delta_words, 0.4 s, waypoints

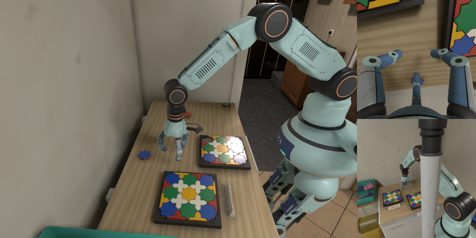R -20 520 607, -2 100 0, -71 -2 -70, 68, tips 0 -42 147, 37 21 146, -36 21 146. Base. Camera 591, -1 52 85, 100 1 0

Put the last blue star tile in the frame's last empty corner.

R left 121 down 14 away 34 ccw 2 tipleft 1 open 1t500500500i500500500m500500500
